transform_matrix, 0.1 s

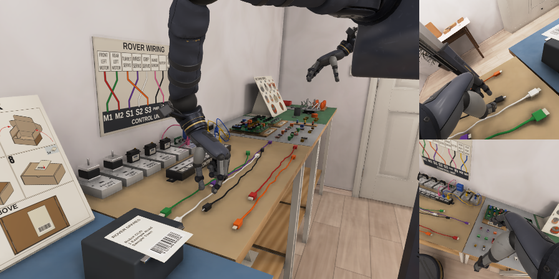R 466 -275 290, -13 31 -94, 92 39 0, 96, tips 15 -12 123, 21 106 124, 4 106 125, -13 107 122, -28 104 102. L 219 478 54, -8 15 -99, 88 47 1, 9, tips 15 -30 124, 15 -64 125, 6 -44 74, -10 -40 66, -21 -39 60. Base. Camera -299 825 335, 80 -54 -25, -55 -83 2
right matrix: -0.369 0.920 -0.131 0.466 0.865 0.392 0.314 -0.275 0.341 0.002 -0.940 0.290; gripper: 0.096; thumb: 0.015 -0.012 0.123; index: 0.021 0.106 0.124; middle: 0.004 0.106 0.125; ring: -0.013 0.107 0.122; little: -0.028 0.104 0.102
left matrix: -0.468 0.880 -0.075 0.219 0.867 0.474 0.153 0.478 0.170 0.006 -0.985 0.054; gripper: 0.009; thumb: 0.015 -0.030 0.124; index: 0.015 -0.064 0.125; middle: 0.006 -0.044 0.074; ring: -0.010 -0.040 0.066; little: -0.021 -0.039 0.060
base: 0.000 0.000 0.000

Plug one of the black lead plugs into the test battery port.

right matrix: -0.369 0.920 -0.132 0.466 0.865 0.392 0.314 -0.276 0.341 0.002 -0.940 0.289
left matrix: -0.462 0.882 -0.090 0.218 0.863 0.470 0.184 0.478 0.205 0.007 -0.979 0.052; gripper: 0.011; thumb: 0.015 -0.027 0.124; index: 0.015 -0.066 0.125; little: -0.022 -0.039 0.059
